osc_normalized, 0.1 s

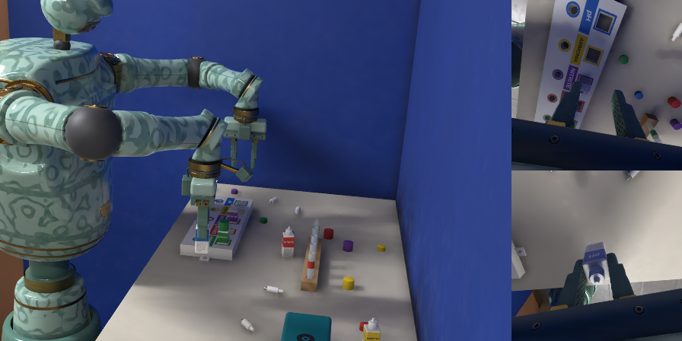R 431 -186 168, 0 0 -100, 15 -99 0, 27. L 441 262 177, 0 1 -100, 99 12 0, 40. Base. Camera 703 -1470 731, -12 94 -31, 99 15 5

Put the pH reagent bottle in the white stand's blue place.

[0.000, 0.000, 0.000, 0.000, 0.000, 0.000, 1.00, 0.000, 0.000, 0.000, 0.000, 0.000, 0.000, 0.27, 0.006, -0.006, 0.019]
